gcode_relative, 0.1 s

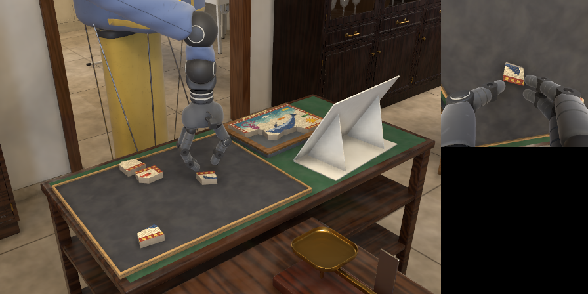R 711 -608 67, 0 0 -100, -61 -80 0, 35, tips 0 -29 176, 15 28 178, -15 28 178. Camera 1422 -1536 710, -51 73 -46, 82 57 -2

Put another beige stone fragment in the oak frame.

G91 G1 X1.4 Y-1.6 Z-5.0 A-0.1 B0.0 C0.3 S35.8
